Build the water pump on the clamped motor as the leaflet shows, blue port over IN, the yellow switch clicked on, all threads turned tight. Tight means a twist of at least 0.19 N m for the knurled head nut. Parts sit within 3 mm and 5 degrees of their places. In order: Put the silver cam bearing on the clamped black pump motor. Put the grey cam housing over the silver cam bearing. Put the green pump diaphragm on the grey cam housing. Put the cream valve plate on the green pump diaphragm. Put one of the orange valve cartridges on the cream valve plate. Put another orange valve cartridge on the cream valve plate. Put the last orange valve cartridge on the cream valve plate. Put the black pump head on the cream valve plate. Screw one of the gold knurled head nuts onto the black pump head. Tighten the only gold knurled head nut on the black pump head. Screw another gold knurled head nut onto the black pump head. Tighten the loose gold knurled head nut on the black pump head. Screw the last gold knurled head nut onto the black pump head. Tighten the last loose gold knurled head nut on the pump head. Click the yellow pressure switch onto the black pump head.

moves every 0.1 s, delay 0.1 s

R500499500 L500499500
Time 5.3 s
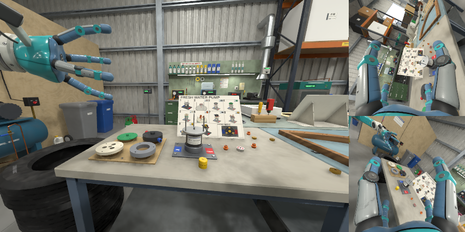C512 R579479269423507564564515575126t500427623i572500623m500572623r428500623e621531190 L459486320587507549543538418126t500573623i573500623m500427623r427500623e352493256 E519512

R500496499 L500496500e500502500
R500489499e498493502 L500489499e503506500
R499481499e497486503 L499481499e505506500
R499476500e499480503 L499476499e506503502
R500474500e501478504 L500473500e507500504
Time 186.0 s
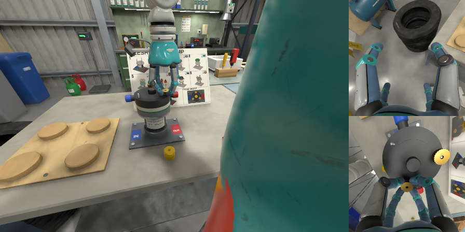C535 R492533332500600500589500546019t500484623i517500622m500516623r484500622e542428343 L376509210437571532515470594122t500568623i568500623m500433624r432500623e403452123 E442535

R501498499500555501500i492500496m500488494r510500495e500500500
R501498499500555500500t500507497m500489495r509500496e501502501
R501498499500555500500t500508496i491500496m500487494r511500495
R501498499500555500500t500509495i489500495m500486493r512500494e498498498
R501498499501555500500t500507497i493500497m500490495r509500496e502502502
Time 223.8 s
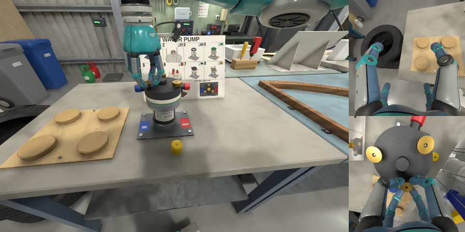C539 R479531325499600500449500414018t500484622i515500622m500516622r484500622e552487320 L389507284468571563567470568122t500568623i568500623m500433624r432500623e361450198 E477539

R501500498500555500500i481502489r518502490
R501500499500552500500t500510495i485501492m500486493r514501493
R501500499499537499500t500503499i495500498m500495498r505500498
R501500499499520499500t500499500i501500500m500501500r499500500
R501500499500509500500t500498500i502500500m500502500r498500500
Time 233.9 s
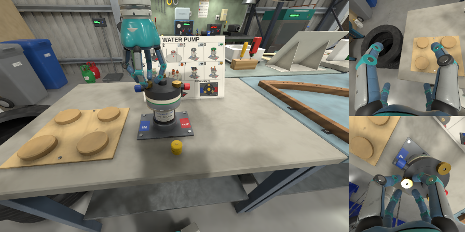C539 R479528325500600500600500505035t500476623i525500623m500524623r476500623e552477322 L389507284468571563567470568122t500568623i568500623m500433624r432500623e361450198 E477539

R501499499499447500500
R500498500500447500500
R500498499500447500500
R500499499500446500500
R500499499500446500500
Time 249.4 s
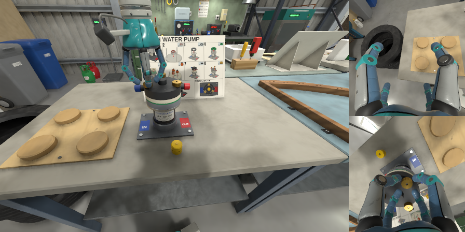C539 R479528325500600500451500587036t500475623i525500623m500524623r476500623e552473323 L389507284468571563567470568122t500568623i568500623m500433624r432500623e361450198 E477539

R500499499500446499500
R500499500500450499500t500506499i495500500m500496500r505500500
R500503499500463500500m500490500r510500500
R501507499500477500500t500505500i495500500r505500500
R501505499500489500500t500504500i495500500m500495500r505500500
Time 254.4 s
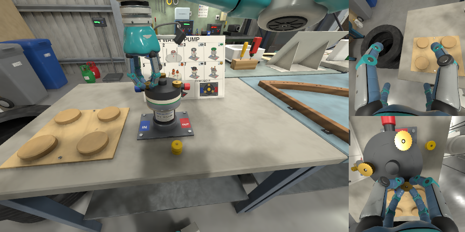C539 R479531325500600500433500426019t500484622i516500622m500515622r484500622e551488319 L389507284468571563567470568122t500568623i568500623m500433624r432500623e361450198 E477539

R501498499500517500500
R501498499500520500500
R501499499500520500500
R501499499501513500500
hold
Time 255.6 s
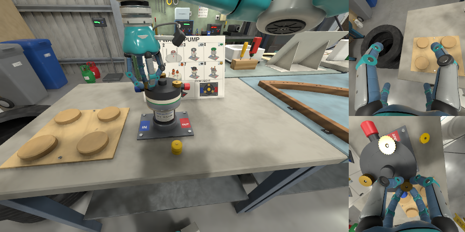C539 R479531325500600500414500450023t500482622i517500622m500518623r481500623e551490319 L389507284468571563567470568122t500568623i568500623m500433624r432500623e361450198 E477539

Rt500495500i505500500m500506500r495500500
Ri505500500
Ri504500501
Rt500499501
Rm500501501
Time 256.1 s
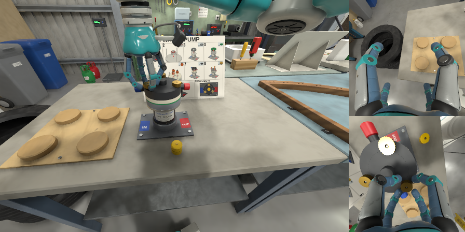C539 R479531325500600500413501450035t500476623i524500623m500524623r476500623e551490319 L389507284468571563567470568122t500568623i568500623m500433624r432500623e361450198 E477539

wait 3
R500497499
R501492499
R502487497500499501500t500496500i504500500m500503500r496500500
R506483489502496503500t500493500i507500500m500506500r493500500
R511482479505492505500
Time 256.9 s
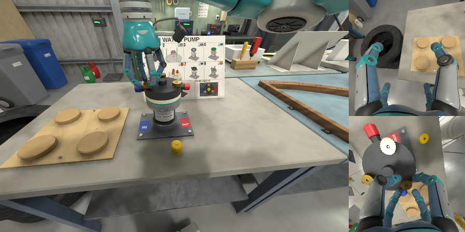C539 R480528324499600501414500449039t500474623i526500623m500526624r474500623e552488320 L389507284468571563567470568122t500568623i568500623m500433624r432500623e361450198 E477539

R519487469507488508500
R524496462509485509500
R525511464508483506500
R524525470505483502500
R521536480501483497500e521514495
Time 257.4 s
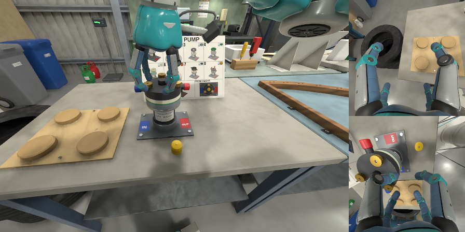C539 R491528307485598512431498428048t500469623i531500623m500531624r469500623e568494319 L389507284468571563567470568122t500568623i568500623m500433624r432500623e360450198 E477539

R518542489497483492500
R514544496494483490500
R511543500493485490500
R508539500495489492500
R505533500497494495500
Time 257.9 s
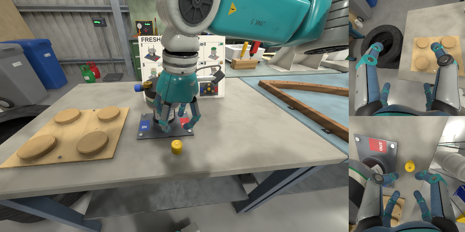C539 R499551303497600502455500411048t500469623i531500623m500531624r469500623e572501316 L389507284468571563567470568122t500568623i568500623m500433624r432500623e361450198 E477539

R502524500499497498500
R501515499
R501507499
hold
hold
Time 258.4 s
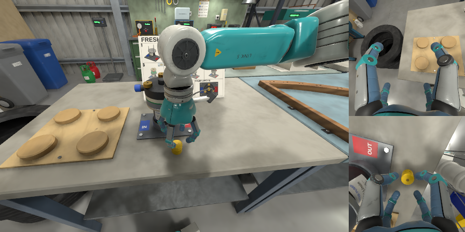C539 R500561303500600500459500409048t500469623i531500623m500531624r469500623e572504315 L389507284468571563567470568122t500568623i568500623m500433624r432500623e361450198 E477539

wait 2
R500503499
R499508498
R499513497
R499517498
R500515498
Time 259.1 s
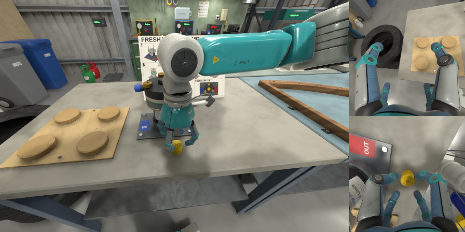C539 R500564303500600500459500409048t500469623i531500623m500531624r469500623e571506314 L389507284468571563567470568122t500568623i568500623m500433624r432500623e361450198 E477539

R500510499
R500505499
hold
hold
Rt500505500i496500500m500495500r504500500
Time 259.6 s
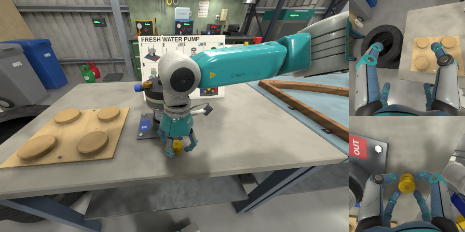C539 R499570302500600500459500409048t500469623i531500623m500531624r469500623e571508312 L389507284468571563567470568122t500568623i568500623m500433624r432500623e361450198 E477539

Rt500512500i488500500m500489500r511500500
Rm500494500r511500500
Rt500506500i495500500m500494500r505500500
Ri498500499m500498499r502500500
Rt500506497i492500496m500490496r507500497
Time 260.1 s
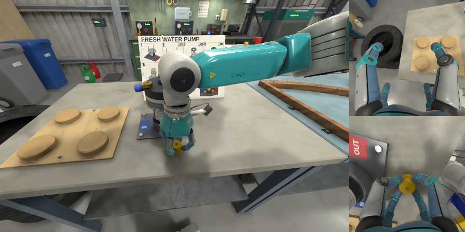C539 R499570302500600500459500409031t500479624i523500624m500523624r477500623e571508312 L389507284468571563567470568122t500568623i568500623m500433624r432500623e361450198 E477539

Rt500510495i485500493m500484493r514500494
Rt500512494i483500492m500482492r516500492
Rt500512494i483500492m500481491r517500492
Rt500513493i481500491m500480490r518500491
Rm500479490r519500491
Ri481500491
Rt500514493i480500490m500478489r520500490
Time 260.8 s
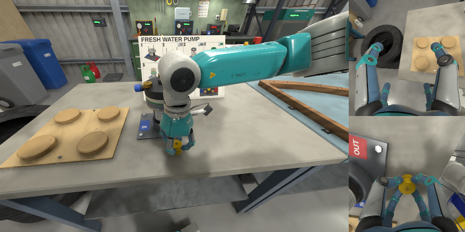C539 R499570302500600500459500409027t500481622i520500622m500521623r479500622e571508312 L389507284468571563567470568122t500568623i568500623m500433624r432500623e361450198 E477539

R500498500t500515493i479500490
R500493500m500477488r521500489
R500485499
R501472499500498500500m500478489r520500490
R501461499500495500500
R502454497500486500500t500514493i480500490m500479489r519500490
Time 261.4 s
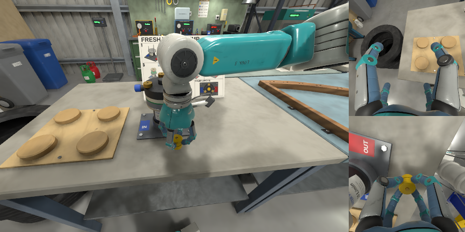C539 R500559302500600500462500407027t500481623i520500622m500521623r479500622e571503315 L389507284468571563567470568122t500568623i568500623m500433624r432500623e361450198 E477539

R504450496500477500500
R504448499500472500500i481500491m500479490r519500491
R501449504499471499500
R497451512499470499500
R493453520500470500500
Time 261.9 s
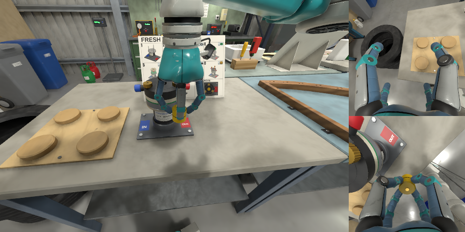C539 R501534303500600500507500400027t500481623i520500622m500521623r479500622e571490321 L389507284468571563567470568122t500568623i568500623m500433624r432500623e361450198 E477539

R490459527500470500500
R487465534500471500500
R484472539500471500500t500513494m500480490r518500491
R483478540500472500500
R485484535500475500500
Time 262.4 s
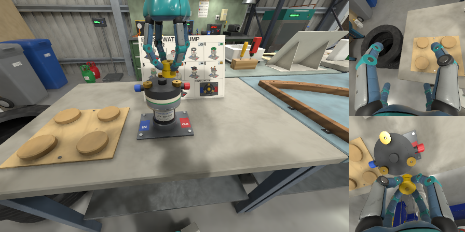C539 R493515323500600500562500422027t500481623i520500622m500521623r479500622e564473324 L389507284468571563567470568122t500568623i568500623m500433624r432500623e361450198 E477539

R489489528500480500500
R494498517501488500500
R497506507501494500500
R499506502i482500491
hold
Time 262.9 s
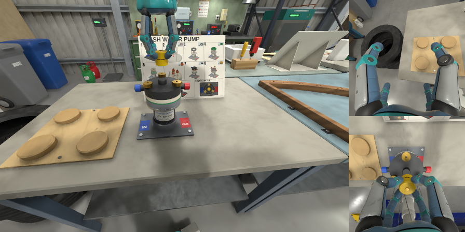C539 R489514332500600500577500437027t500481623i520500622m500521623r479500622e560471324 L389507284468571563567470568122t500568623i568500623m500433624r432500623e361450198 E477539

hold
hold
hold
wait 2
R500504498
R499510498
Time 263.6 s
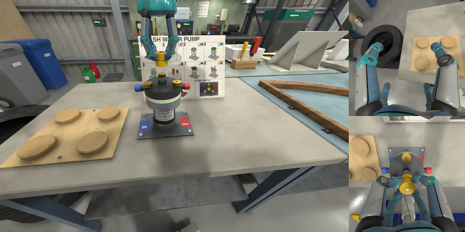C539 R489515332500600500577500437027t500481623i520500622m500521623r479500622e560472324 L389507284468571563567470568122t500568623i568500623m500433624r432500623e361450198 E477539

R499516499
R500520499
R500517499
R500511499
R500507499
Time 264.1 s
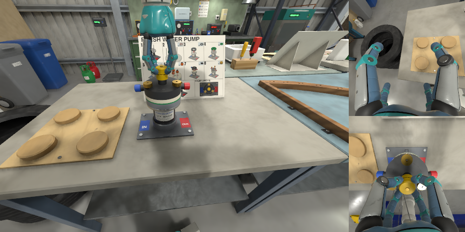C539 R488524332500600500577500437027t500481623i520500622m500521623r479500622e560477323 L389507284468571563567470568122t500568623i568500623m500433624r432500623e361450198 E477539

R501506499
R501507499
R501507499
R500506499
R501507499
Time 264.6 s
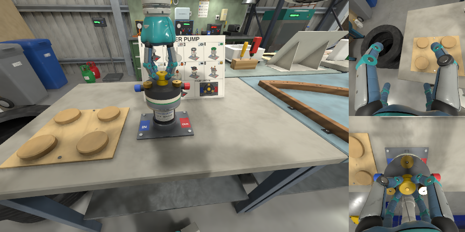C539 R488528332500600500577500437027t500481623i520500622m500521623r479500622e561478323 L389507284468571563567470568122t500568623i568500623m500433624r432500623e361450198 E477539

R501507499
Rt500514493i480499491m500479490
hold
Ri480499490m500479489r519499491
Rm500478489
R501503499
R501500499t500515493i479499490
R501497499i479499490
R501495498
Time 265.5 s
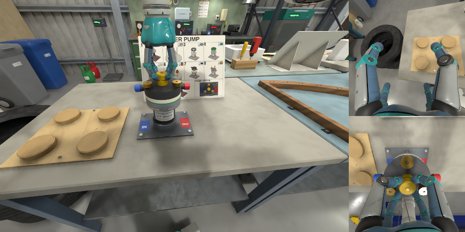C539 R489528332500600500577500437027t500481623i520500622m500521623r479500622e561478323 L389507284468571563567470568122t500568623i568500623m500433624r432500623e361450198 E477539

R500495498
Rt500514492i480499490m500479489
hold
Rt500513493i481499491m500480490r518499491
Rt500510496i486499494m500485493r514499494
R501497499t500504499i495500498m500495498r505500498
R501498499t500499500i501500500m500501500r499500500
Rt500498500i502500500m500502500r498500500
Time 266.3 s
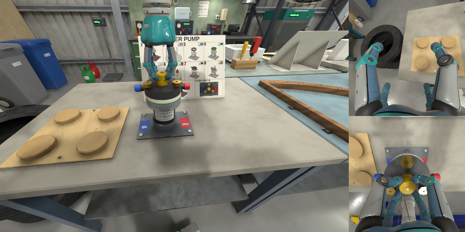C539 R489527332500600500577500437029t500480623i521500623m500522623r479500622e561478323 L389507284468571563567470568122t500568623i568500623m500433624r432500623e361450198 E477539

Rt500497500i503500500m500503500r497500500
R500499499t500496500i504500500m500504500r496500500
R500498499t500494500i505500500m500505500r494500500
R500493499r496500500
R501486499i503500500
R502476499
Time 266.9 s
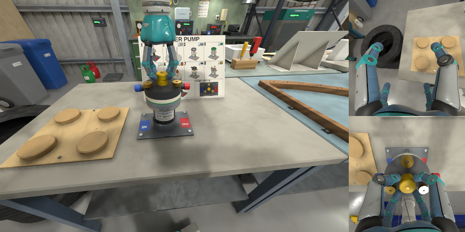C539 R488526332500600500577500437041t500473623i527500623m500527623r472500623e560477323 L389507284468571563567470568122t500568623i568500623m500433624r432500623e361450198 E477539

R505469500502498501500
R515472503508494502500
R527480506513491503500
R534486507515490503500
R535489507516489503500
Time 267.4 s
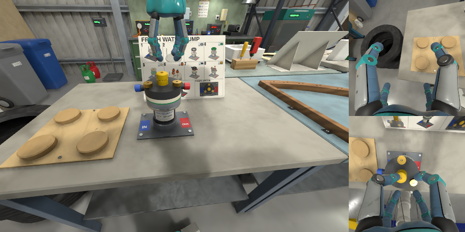C539 R497513334496599514583511445043t500472623i529500623m500528623r472500623e574469324 L389507284468571563567470568122t500568623i568500623m500433624r432500623e361450198 E477539

R534490508516488502500
R535491508517489501500
R536492508517489501500
R536493508517489500500
R536494508517490499500
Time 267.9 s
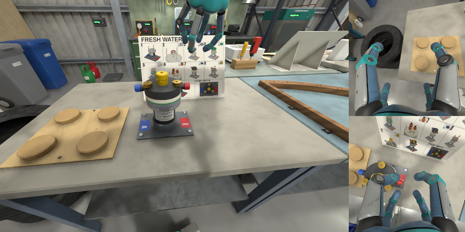C539 R514509339487591540591527468043t500472623i529500623m500528623r472500623e593466319 L389507284468571563567470568122t500568623i568500623m500433624r432500623e361450198 E477539

R535495508517491499500
R533496508517491498500
R530497507515492498500
R522498505511495498500
R513498503507497499500
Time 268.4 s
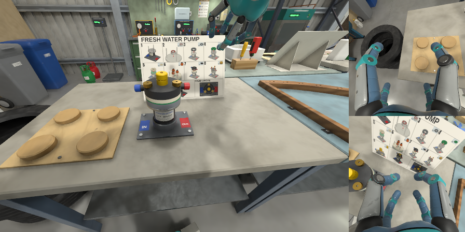C539 R533507345480574565595530495043t500472623i529500623m500528623r472500623e617462305 L389507284468571563567470568122t500568623i568500623m500433624r432500623e360450198 E477539

R506498501
hold
R500499499500500500500
hold
hold
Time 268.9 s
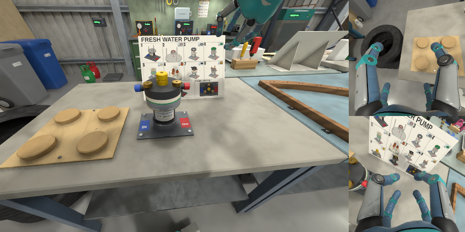C539 R536506346479571567595530499043t500472623i529500623m500528623r472500623e619461303 L389507284468571563567470568122t500568623i568500623m500433624r432500623e361450198 E477539

hold
hold
hold
hold
hold
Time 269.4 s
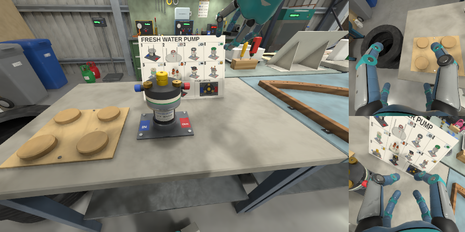C539 R536506345479571567595530498043t500472623i529500623m500528623r472500623e619461303 L389507284468571563567470568122t500568623i568500623m500433624r432500623e361450198 E477539

done
